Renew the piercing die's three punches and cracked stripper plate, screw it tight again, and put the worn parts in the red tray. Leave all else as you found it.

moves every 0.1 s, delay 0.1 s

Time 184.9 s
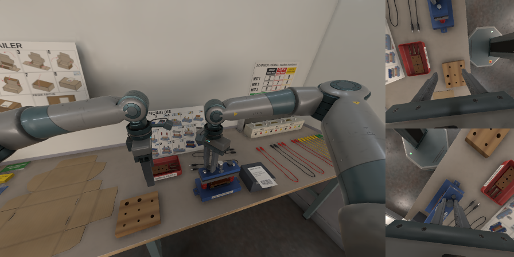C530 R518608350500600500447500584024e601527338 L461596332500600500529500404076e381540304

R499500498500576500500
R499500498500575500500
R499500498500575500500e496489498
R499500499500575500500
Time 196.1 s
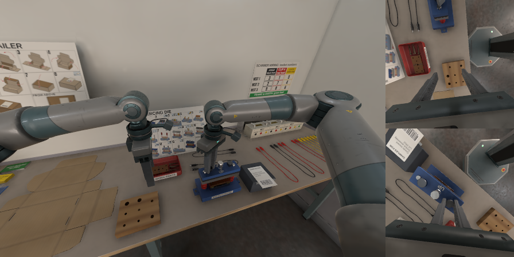C530 R518609350500600500420500439024e602534340 L461596332500600500529500404076e381540304

R499499499500574500500
R499499499500575500500e496491499
R500499499500576500500
R500499499500576500500e496488498
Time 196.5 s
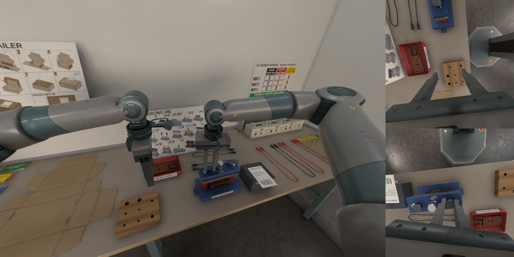C530 R518609350500600500404500527024e602531340 L461596332500600500529500404076e381540305

R500499499500576500500
R500499499500575500500
R499499499500575500500
R499499499500576500500e495489499
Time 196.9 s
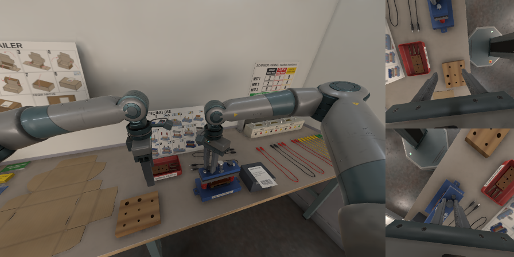C530 R518609350500600500456500590024e601528339 L461596332500600500529500404076e381540305

R499499498500576500500
R500500498500576500500
R500500498500575500500e495489498
R500500498500575500500
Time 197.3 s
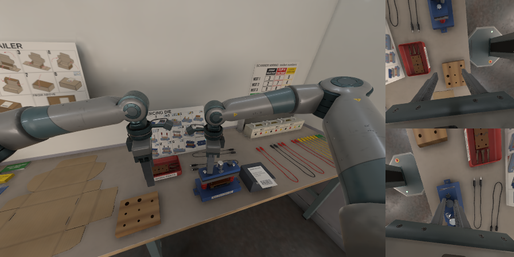C530 R518609350500600500527500596024e600524338 L461596332500600500529500404076e381540304

R500500498500575500500
R500500498500576500500e493488498
R500500498500576500500
R500500498500576500500
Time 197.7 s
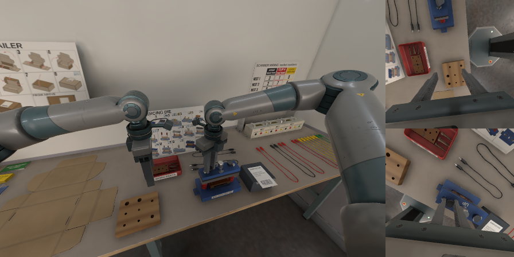C530 R518609350500600500589500545024e599520337 L461596332500600500529500404076e381540304

R499500498500576500500e493486497
R499500498500575500500
R499500498500575500500
R499500498500575500500e491485497
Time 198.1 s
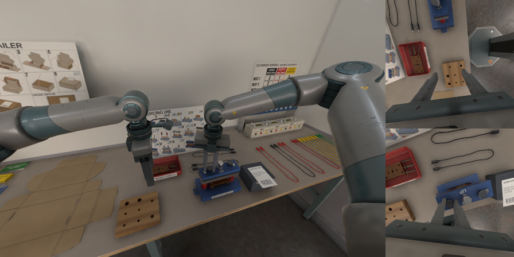C530 R518609350500600500593500464024e597515335 L461596332500600500529500404076e381540304

R499500498500576500500
R499500498500572500500
R499500498500553500500
hold
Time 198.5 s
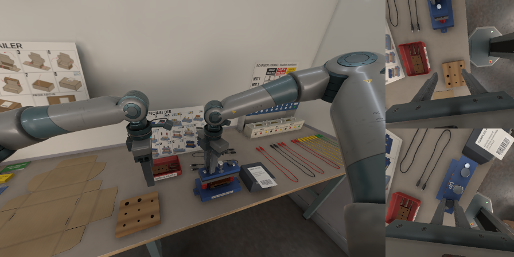C530 R518609350500600500537500407024e596511334 L461596332500600500529500404076e381540305

hold
hold
hold
hold
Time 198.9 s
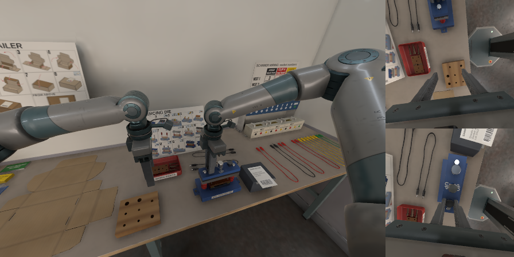C530 R518609350500600500531500405024e595510334 L461596332500600500529500404076e381540304

R499499499
hold
hold
hold
R500499499500500500500
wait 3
R499499499500477500510
R499499498500453500500
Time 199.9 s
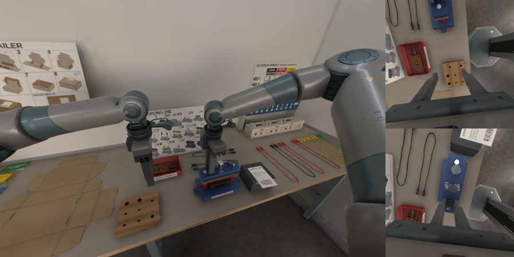C530 R518609350500600500535500406034e596510334 L461596332500600500529500404076e381540305

R499500498500435500500e505516506
R500500499500428500500
R500500499500426500500
R500499499500425500500e505515505
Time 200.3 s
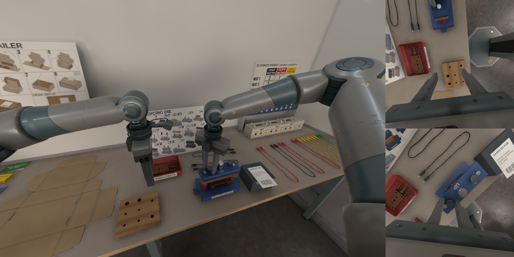C530 R518609350500600500589500455034e597516336 L461596332500600500529500404076e381540304

R500499499500424500500
R500499499500424500500
R500499499500424500500e503515505
R500499499500425500500
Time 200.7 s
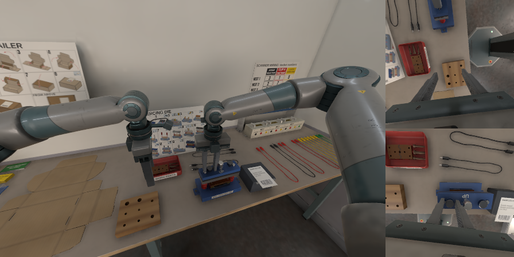C530 R518609350500600500589500546034e599520337 L461596332500600500529500404076e381540304

R499499499500425500500
R499499498500425500500e502513504
R499499499500425500500
R500499499500425500500
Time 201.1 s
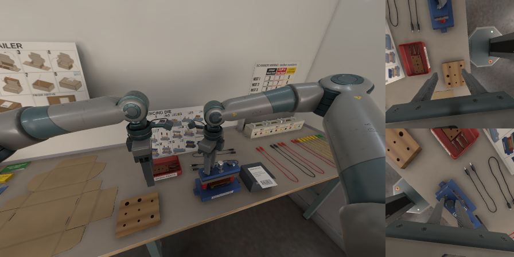C530 R518609350500600500526500597034e600524338 L461596332500600500529500404076e381540304

R500499499500424500500e502512503
R500500499500424500500
R500499499500424500500
R500499499500425500500e500511503
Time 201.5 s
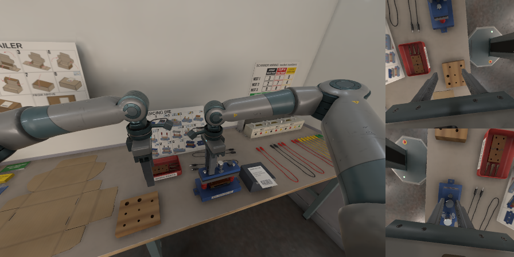C530 R518609350500600500455500589034e601528339 L461596332500600500529500404076e381540304

R500499499500425500500
R500499499500425499500
R500499499500424499500e500509503
R499500499500424499500
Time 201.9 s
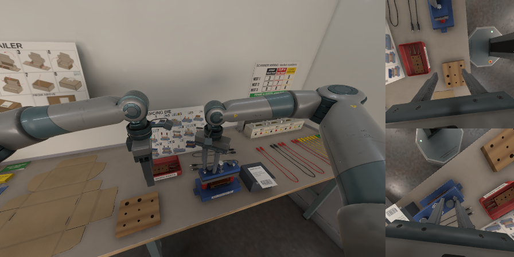C530 R518609350500600500404500526034e602532340 L461596332500600500529500404076e381540304

R499499499500424500500
R500499498500425500500e500509502
R500499498500425500500
R500499499500429500500
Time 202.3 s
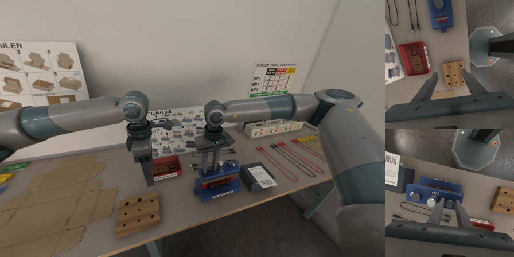C530 R518609350500600500416500446034e602534340 L461596332500600500529500404076e381540304

R500499499500448499500
R499499499500474500465
R499499499500510500500e497499501
R499499498500540500500
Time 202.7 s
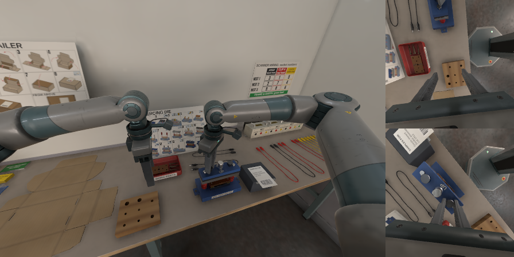C530 R518609350500600500443500418024e602536340 L461596332500600500529500404076e381540304

R499499498500560500500e498491499
R499499499500569500500
R499499499500572500500
R499499499500573500500e498491499
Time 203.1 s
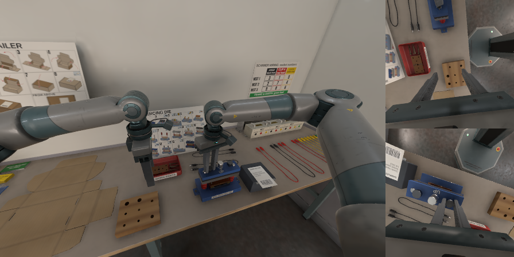C530 R518609350500600500404500474024e602533340 L461596332500600500529500404076e381540304

R499499498500573500500
R499499498500573500500
R499499498500573500500e497492499
R499499499500574500500
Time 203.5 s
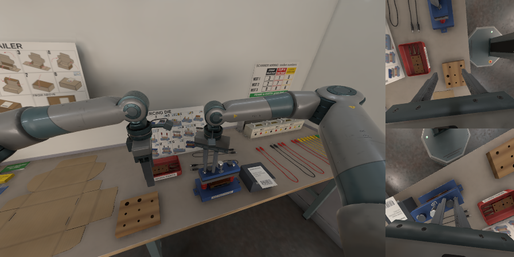C530 R518609350500600500414500551024e601531339 L461596332500600500529500404076e381540304

R499499498500574500500e496489498
R499500498500574500500
R499500498500573500500
R499500499500573500500e495490499
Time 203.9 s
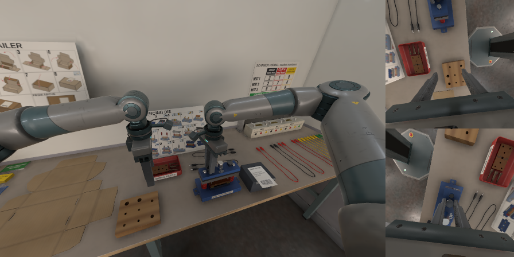C530 R518609350500600500479500598024e601527339 L461596332500600500529500404076e381540304

R499500499500573500500
R499500499500573500500
R499500499500573500500e495488498
R499500499500573500500
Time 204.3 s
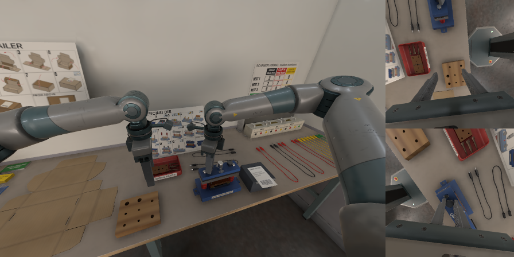C530 R518609350500600500556500583024e600524338 L461596332500600500529500404076e381540305

R499500498500574500500
R499500498500574500500e495488498
R499500499500573500500
R499500499500573500500
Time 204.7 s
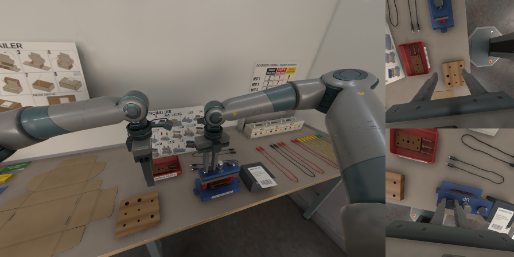C530 R518609350500600500599500517024e599519337 L461596332500600500529500404076e381540305

R499500499500574500500e493487497
R499500499500575500500
R499499499500575500500
R500499499500571500500e492485496
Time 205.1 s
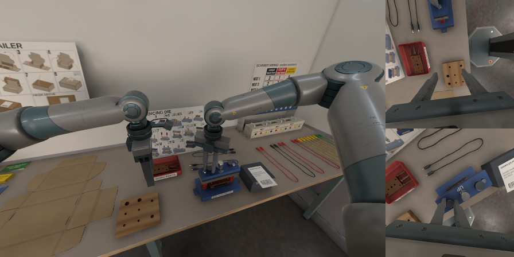C530 R518609350500600500581500441025e597515336 L461596332500600500529500404076e381540305

R500499499500553500500
hold
hold
hold
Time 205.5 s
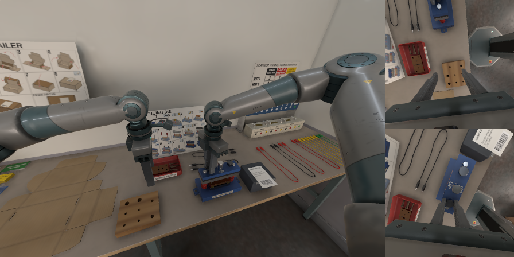C530 R518609350500600500548500412025e596512334 L461596332500600500529500404076e381540305

hold
hold
R500499499500524500500
R500499499500542500500
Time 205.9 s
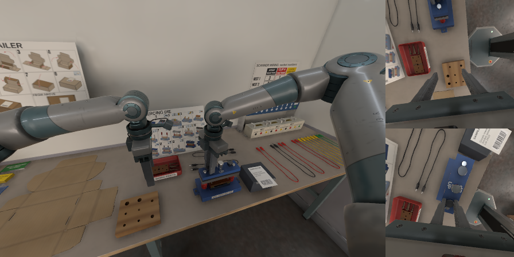C530 R518609350500600500537500407025e596512334 L461596332500600500529500404076e381540304

R500499499500541500500
R500499499500526499500
hold
hold
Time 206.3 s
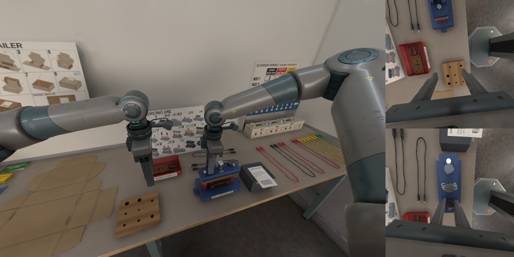C530 R518609350500600500510500400025e595510334 L461596332500600500529500404076e381540305

hold
hold
R500499499500502500511
hold
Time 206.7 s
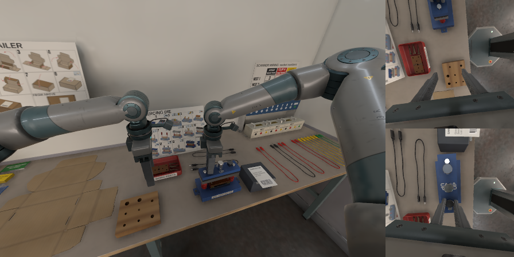C530 R518609350500600500509500400024e595509334 L461596332500600500529500404076e381540304

hold
hold
hold
hold
R499496498501487500500
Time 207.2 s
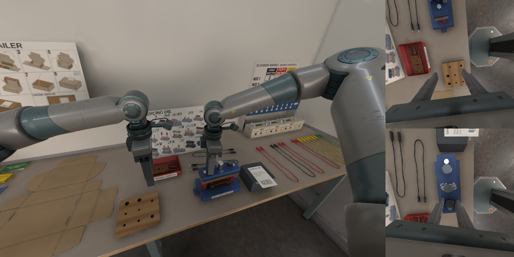C530 R518609350500600500507500400036e595509334 L461596332500600500529500404076e381540304

R499491498500465500500
R500487498500444500500e506508502
R500485499500431500500e508510502
R500484499500426500500e508510502
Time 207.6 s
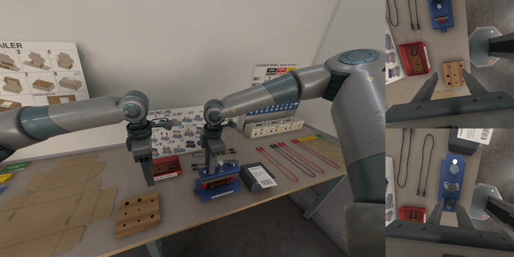C530 R518607350500600500544500410036e597511334 L461596332500600500529500404076e381540305

R500484499500425500500e507511502
R502485500500425500500e508512502
R506488501500426500500e512513501
R511490502500426500500
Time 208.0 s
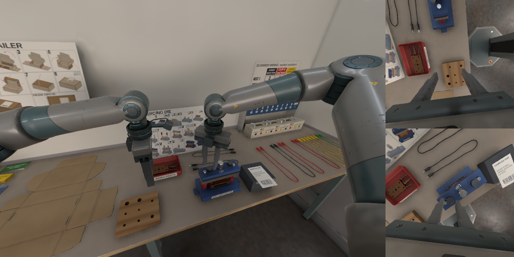C530 R518602350500600500596500472036e600514334 L461596332500600500529500404076e381540304

R515492503500427500500
R517493504500427500500
R518494504500428500500e518516497
R518494504500428500500e516513496
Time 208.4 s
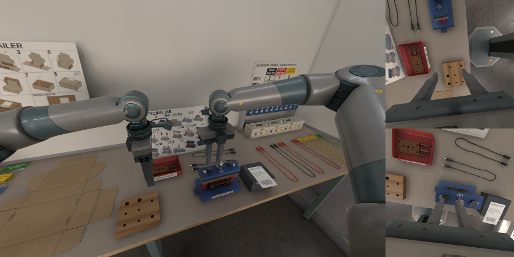C530 R523600351500600500587500550036e606520333 L461596332500600500529500404076e381540304

R518494504500428500500
R518495505500428499500
R519497505500427499500
R520499505500427499500e517517496
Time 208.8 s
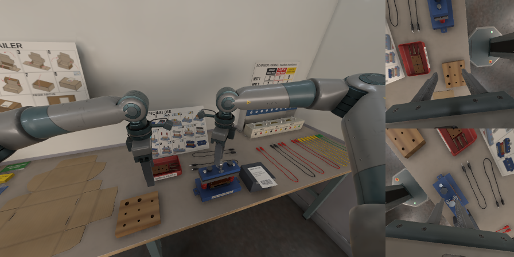C530 R529598353500600500525500597036e611525332 L461596332500600500529500404076e381540305

R520499505500427500500e516515495
R520499505500428500500e516514494
R519500505500428500500e514514495
R518501505500428500500e513514495
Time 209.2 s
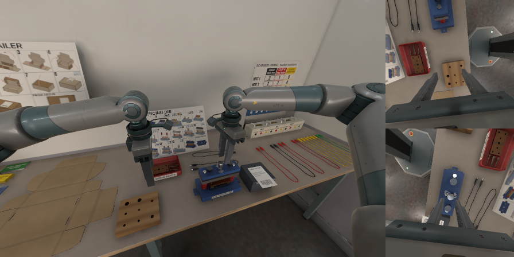C530 R535598355500600500447500585036e617530330 L461596332500600500529500404076e381540305

R514504503500427499500e509515498
R510507502500425499500e506515500
R506509501500424500500e504515501
R505510500500424500500e504514501
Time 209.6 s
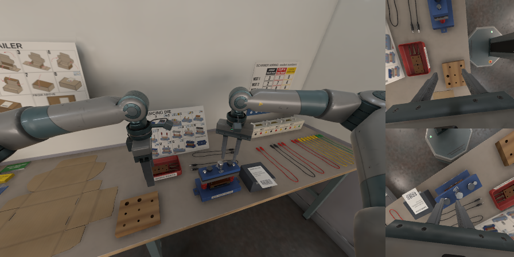C530 R540600357500600500402500520036e620534329 L461596332500600500529500404076e381540304

R505511500500424500500e504514501
R505511500501426500500e502512501
R503513500501443500500e500512502
R502514500501466500500
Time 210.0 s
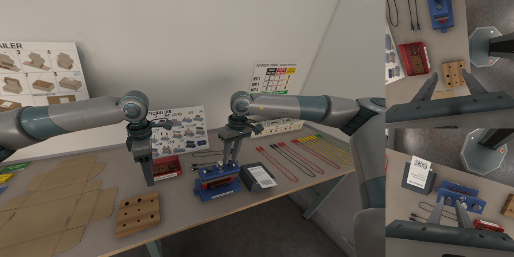C530 R541604357500600500419500441036e622538329 L461596332500600500529500404076e381540305

R500511499
R500507499500495499464
hold
hold
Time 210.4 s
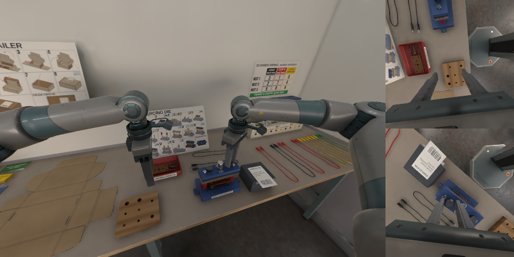C530 R542607357500600500432500426025e622540329 L461596332500600500529500404076e381540305

R499500499500500500500
hold
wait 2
R499501499500504500500
R499501499500523500500
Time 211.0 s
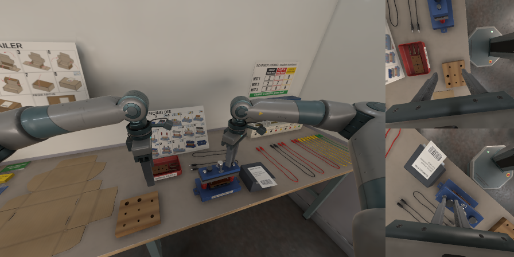C530 R542607357500600500432500426024e622540329 L461596332500600500529500404076e381540305

R499501499500546500500
R499501499500564500500e497495501
R499501499500572500500
R499501499500575500500
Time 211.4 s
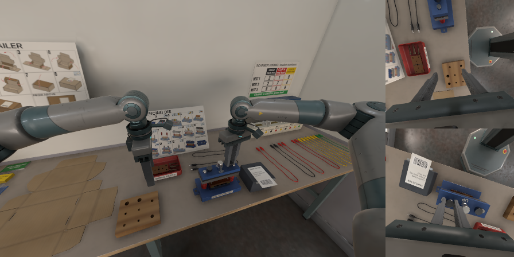C530 R542607358500600500403500475024e622539329 L461596332500600500529500404076e381540305

R499501499500576500500
R499501499500576500500e499495500
R499501499500576500500
R499501499500577500500
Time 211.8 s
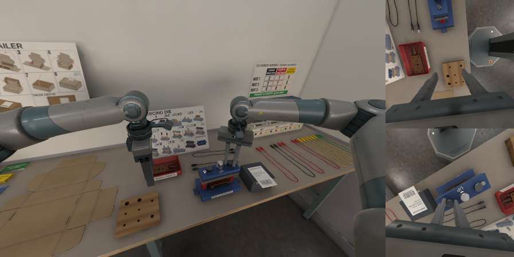C530 R542608358500600500416500554024e622537329 L461596332500600500529500404076e381540305

R499501499500577500500e498494500
R499501499500577500500
R500501499500576500500
R500501499500576500500e498494500
